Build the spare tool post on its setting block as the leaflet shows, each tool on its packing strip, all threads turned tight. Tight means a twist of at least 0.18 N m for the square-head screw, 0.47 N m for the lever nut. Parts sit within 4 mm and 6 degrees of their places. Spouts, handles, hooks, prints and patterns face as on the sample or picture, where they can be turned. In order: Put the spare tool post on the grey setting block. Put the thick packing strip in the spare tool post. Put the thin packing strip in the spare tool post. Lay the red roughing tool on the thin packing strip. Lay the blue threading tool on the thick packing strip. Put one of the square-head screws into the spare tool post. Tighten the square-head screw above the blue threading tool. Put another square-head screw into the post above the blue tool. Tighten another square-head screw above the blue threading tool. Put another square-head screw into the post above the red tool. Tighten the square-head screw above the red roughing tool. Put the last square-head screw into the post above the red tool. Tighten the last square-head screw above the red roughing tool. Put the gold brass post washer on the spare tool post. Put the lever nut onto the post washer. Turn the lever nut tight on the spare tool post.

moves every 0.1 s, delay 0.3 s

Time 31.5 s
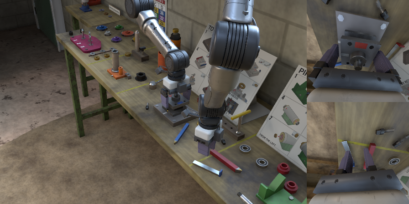C533 R544694471500600500558500581032e544578427 L522689542500600500586500552094e485611607

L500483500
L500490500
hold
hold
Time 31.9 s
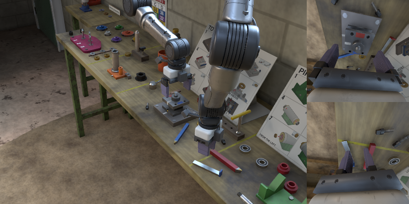C533 R544694471500600500558500581032e544578427 L522677542500600499585500552094e482610610

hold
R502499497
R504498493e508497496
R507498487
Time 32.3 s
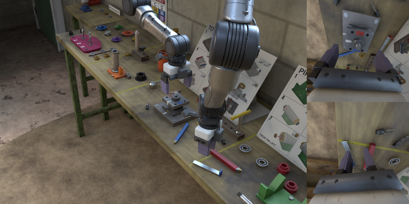C533 R544694471500600500558500581032e544578427 L522675542500600500585500552094e482610611

R511499482
R515499475
R517500472
R515501473
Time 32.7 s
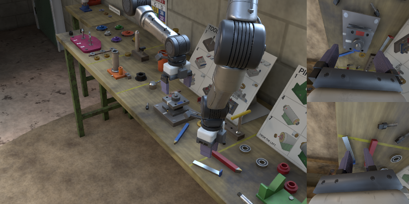C533 R547693467500600500558500581032e547577426 L522675542500600500585500552094e482610610

R513502479
R509502485
R507501491
R502500496
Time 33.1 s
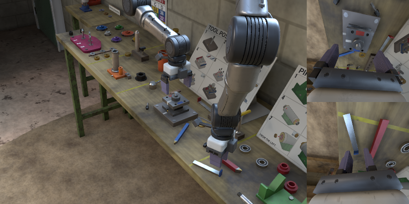C533 R553693456500600500558500581032e552573422 L522675541500600500585500552094e482610610

hold
hold
R500500500
R500501500
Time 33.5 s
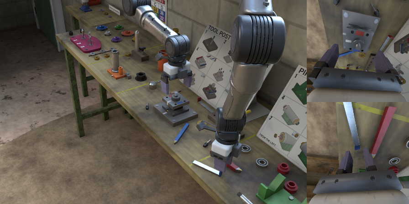C533 R555694452500600500558500581032e555572421 L522675542500600500585500552094e482610610

R500504500
R500508500
R500515501e504512508
R499519501e503515511
R500519501e500515512
R499516500e499512511
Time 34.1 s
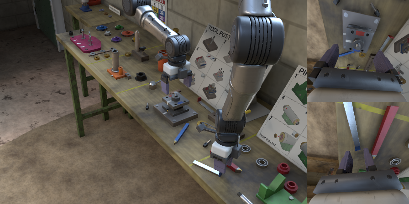C533 R555696452500600500558500581032e554574422 L522675542500600500585500552094e482610610

R500511500e500509508
R501506500e500505504
Re500502501
hold
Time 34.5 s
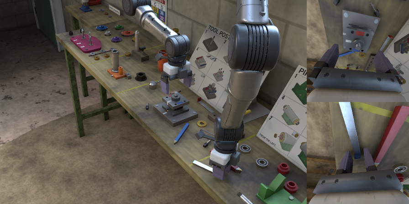C533 R555704452500600500558500581032e555580427 L522675542500600500585500552094e482610610

R500500500500500501468
hold
hold
hold
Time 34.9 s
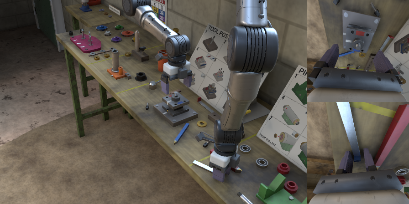C533 R555705452500600500558500581032e555581428 L522675542500600500585500552094e482610610

hold
hold
hold
hold
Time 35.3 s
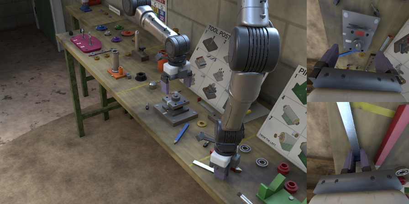C533 R555705452499600500558500581016e556581428 L522675542500600500585500552094e482610610

R500497500 L499497504
R500493501500499500500 L497493510500500500460
R499487505500497500500 L494491519500501500460
R498483511500495500500 L492489527500501500460
R496482521500491500500 L490490535500501500460
R495484530500487500500 L488492539500501500460e488485537
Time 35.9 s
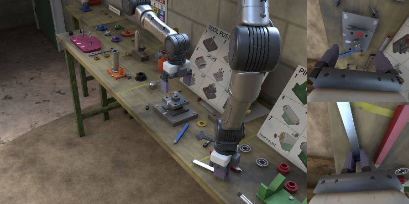C533 R555703453500600500557500582015e556579426 L521673544500600499586500552094e480609615

R495487537500485500500 L487495542500502500460
R495491541500484500500 L487496543500502500464
R493494543500483500500 L486497542
R493496543500483500500 L486498542
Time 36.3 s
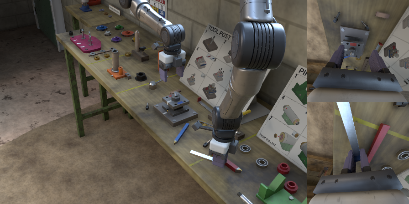C533 R553696463500600499544501590015e557578425 L517669560500600499586500550058e475603630

R494496543500483501500 L488499538500501500500
R494496543501483501500e507519518 L490499533
R494497542501484501500e506519520 L493499524501501500500
R493498542500484500500e504520523 L496500515
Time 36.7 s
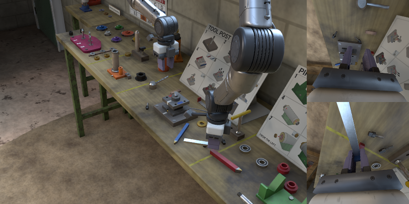C533 R551693479500600499524501597015e558583429 L512668576500600499587500549027e470596641

R494498542500483500500 L498500506
R494498543500483500500
R494498543500484501500 L500500500
R493498543500484501500
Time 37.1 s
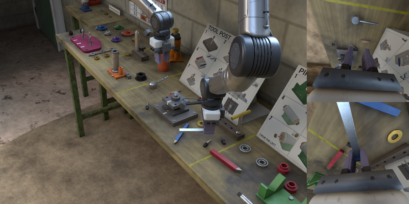C533 R548692499500600500495500600015e561593441 L509667587500600500588500548027e466589649

R494499543500483500500
R494499542500483500500e505517533
R494499539500485500500e506515532
R496499534500487500500
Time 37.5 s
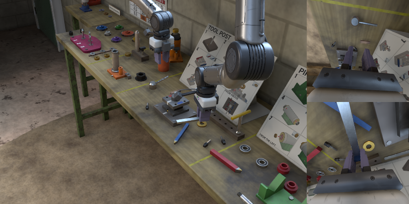C533 R546691516499600500474500597015e561599450 L509667587500600500588500548027e466589649

R496499524500491501500
R498499514500494501500
R499500506
hold
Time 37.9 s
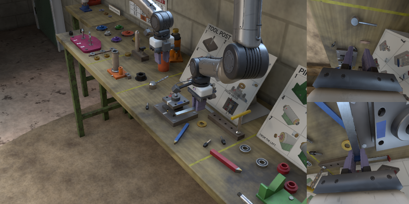C533 R544691533500600499453501588015e563606464 L509667587500600500588500548027e466589649

hold
hold
R500503501
R498507503
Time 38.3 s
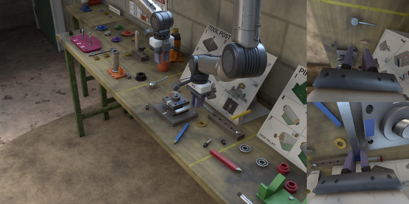C533 R543691537499600499448500585015e563607467 L509667587500600500588500548027e466589649

R497510506
R496511508
R495507510
R494502510
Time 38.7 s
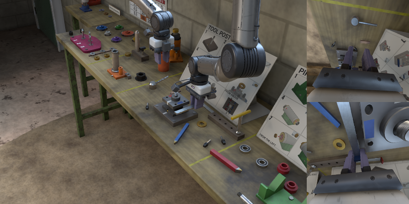C533 R543693537499600499448500585015e563608468 L509667587500600500588500548027e466589649

R494500510
R495501508
R496501506
R498502502
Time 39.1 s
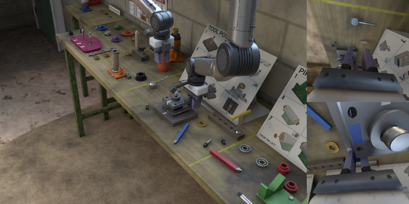C533 R541696541499600499448500585015e560609473 L509667587500600500588500548027e466589649

hold
R500501500
hold
hold
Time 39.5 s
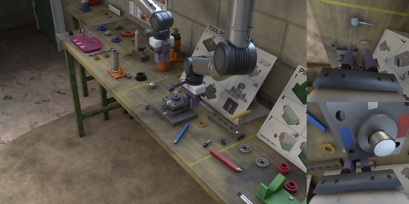C533 R539697543499600499448500585015e559610475 L509667587500600500588500548027e466589649

R500501500500500500510
R500501500500500500509
hold
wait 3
R500498500
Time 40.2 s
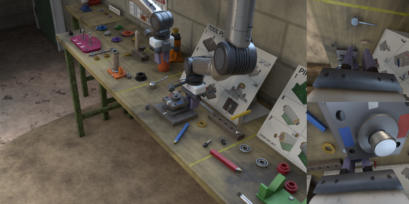C533 R539697543499600499448500585024e559610476 L509667587500600500588500548027e466589649

R500494500
R500488500
R500481500e505498492
R500476500
R501474500
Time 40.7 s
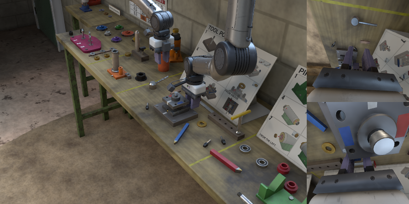C533 R539696543499600499448500585024e559609475 L509667587500600500588500548027e466589649

R500478500
R500485500
R500492500
hold
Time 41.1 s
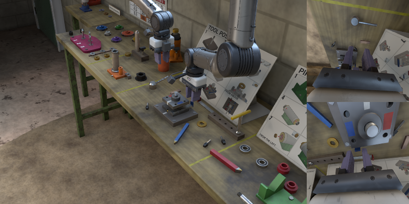C533 R540686543499600499448500585024e560608471 L509667587500600500588500548027e466589649

hold
hold
R500496498
R500490495 L501500499500500500497
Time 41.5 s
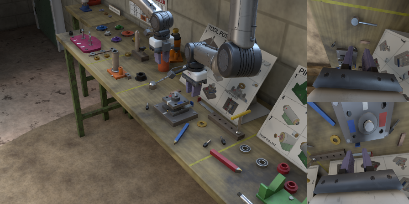C533 R540682543499600499448500585024e560608470 L509667587500600500588500548027e466589649

R502483488 L505502497
R504478480 L511504494
R506477471e511487470 L521508489
R506479464e513484465 L529511484500500499500
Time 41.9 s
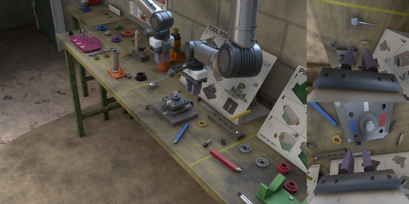C533 R539679542499600499448500585024e560608468 L509667587500600500588500548027e466589649

R508483459e514480462 L536515480
R508487456e514477462 L539517478
R508490455500500499500e515475463 L541519478500500499500
R508492455 L541521479501500499500
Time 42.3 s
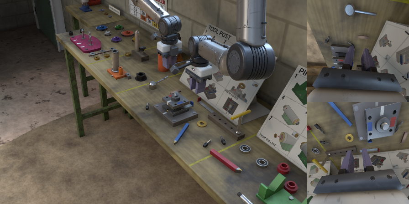C533 R542669529499600499448500585024e564602456 L519671582501600500588499548024e472594644

R507494455 L539523479501500499500
R508496455 L536525480
R507497459 L530526484500500499500e530510475
R506498465 L524525488
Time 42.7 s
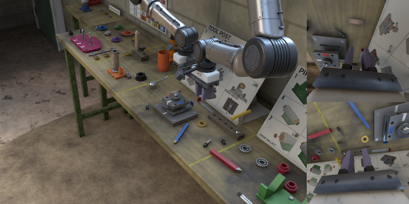C533 R545665510500600499448500585024e570592440 L536680572502600501588498548024e486603633

R505499476 L516520492
R503499484 L508513495
L502506499
R500500499
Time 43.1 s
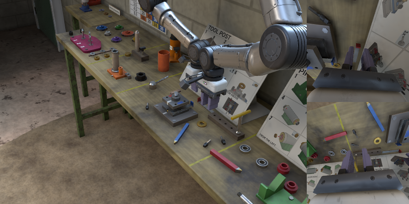C533 R548664493500600499448501585024e576580428 L548691565503600501588497548024e499608622

hold
L500500500
hold
hold
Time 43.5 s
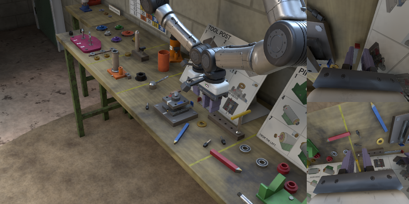C533 R548664490500600500448500585024e578577426 L549694565503600501588497548024e501609618

L500501500
L500504500
L500508499
L500514499
L500519499
L500519500
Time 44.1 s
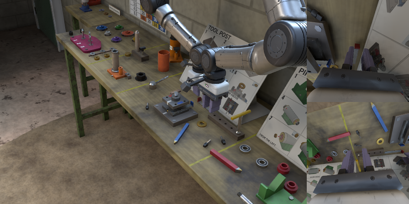C533 R548664490500600499448501585024e577577426 L549695565503600501588497548024e501609618

L500516500
L500511500
L500506500
L500502500
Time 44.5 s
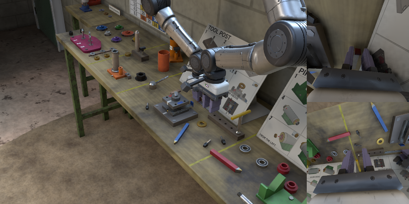C533 R548664490500600499448501585024e577577426 L549702564503600501588497548024e503610614

hold
L500500500500500500477
hold
hold
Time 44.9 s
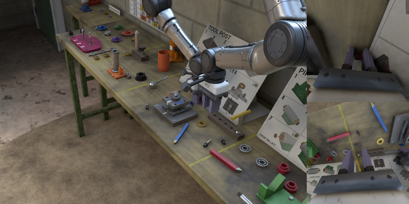C533 R548664490500600499448501585024e577577426 L549705564503600501588497548024e504610612

hold
hold
hold
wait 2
R501501498500502500500 L500497500
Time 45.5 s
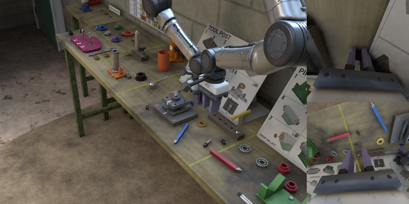C533 R548664490500600499448501585024e577577426 L549705564503600501588497548015e504610612

R503503495500505500500 L500493500
R505505492500509500500 L500486500500497500500
R507506489500512500508 L499480500500494500500
R508508486500515500500 L496477499500490500500
R510509484500517500500e503491494 L494475498500486500500
R510509484500517500500e503492494 L490475498500484500500
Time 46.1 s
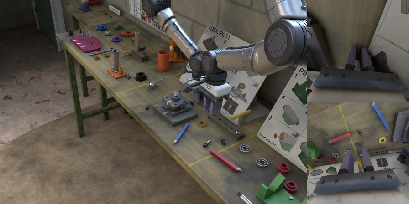C533 R550665488500600499456500590024e577575424 L549701564503600501586497550015e501610615

R511510484500517500500e501492494 L488476497500483500500
R509510484500518500500e499493495 L485479497500482500500
R510510484500518500500 L483481495500483500500
R510510485500518500500 L480483495499483500500e477498499
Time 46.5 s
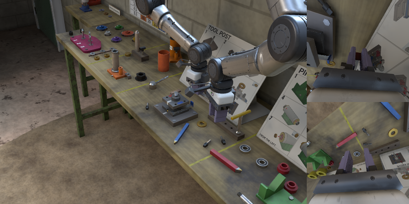C533 R554669482500600499477501597032e578572422 L547691564503600501576497564015e495609617

R510511484500518500500 L478484494499483500500e476497498
R509511484500517500500 L477487494500482500500e474497495
R509511485500517499500 L476489493500482500500
R510511485500518499500 L475491493500483500500
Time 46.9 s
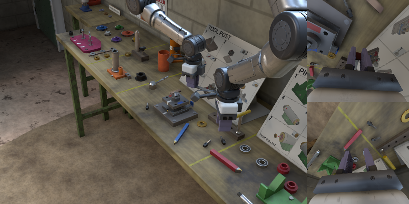C533 R558673475499600500503500600032e577569420 L540682562502600501557497582015e485609617

R509512486500518500500 L475493493500483500500
R509513486500517500500 L475495492499483500500
R509513486500517500500 L474497492499483500500
R508514486500518500500 L473499491500483500500
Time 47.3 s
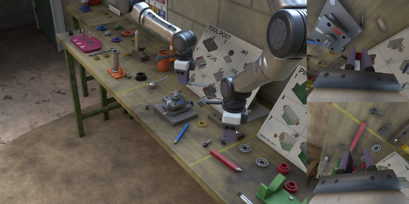C533 R562678468500600500530500596032e575568419 L529677559502600502534498594015e473607614

R509514487500518500500 L474501491500483500500
R507515488500517500500 L475504491500483500500
R507516490500517500500e494507504 L476506492500482500500
R505516492500516500500e494509505 L477510490499482500500
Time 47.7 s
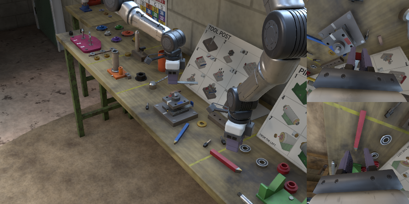C533 R566684462500600500554500584032e572569419 L518676556501600501508499600015e462605610

R504514494500514500500 L479513490499483500500
R502510497500510500500 L482516491500483500500e491496487
R502507498500506500500 L486519491500483500500
L491520492499484500500
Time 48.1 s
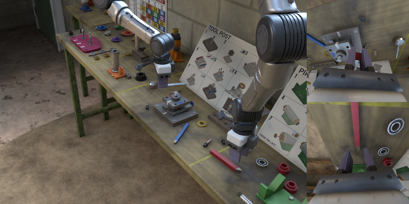C533 R568690458499600500573500568032e569572421 L508679552501600501482499598015e452601604

L495519493499486500500
L497514496500490500500
L500509498500494500500
L500504499
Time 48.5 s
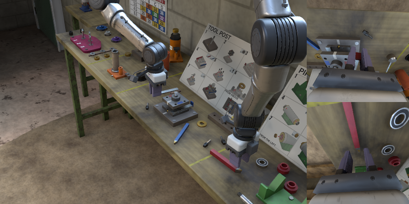C533 R569694457499600500580500560032e567574422 L501687548501600501458500591015e450600597

hold
hold
L501503499500500499500
L502507497
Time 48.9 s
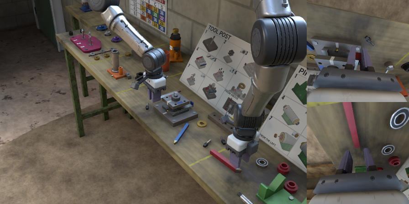C533 R569694457499600500580500560032e567574422 L501691547500600500448500586015e450601594

L503510494501500499500
L504511492
L505508491
L507503490
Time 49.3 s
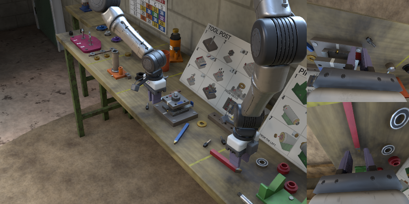C533 R569694457499600500580500560032e567574422 L501693546501600500448500586015e451601593

L507501491
L506500491
L503501495
L501502497
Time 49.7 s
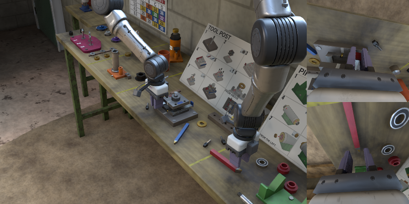C533 R569694457499600500580500560032e567574422 L503696542502600501448500586015e454603589

hold
L500501500
hold
hold
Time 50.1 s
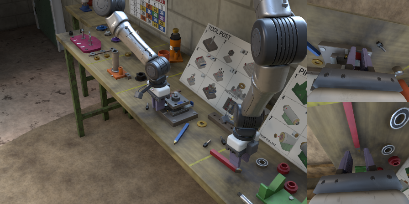C533 R569694457499600500580500560032e567574422 L505697540502600501448500586015e456603586

L500501500500500500510
L500501500500500500509
hold
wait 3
L500498500
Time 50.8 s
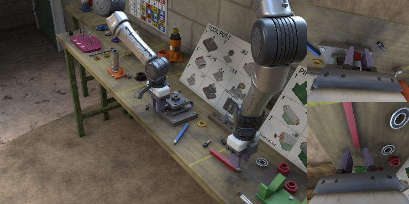C533 R569694457499600500580500560032e567574422 L505697540502600501448500586025e456603586

L500494500
L499488500
L500480500e491497506
L500476500e490496507
L500475500
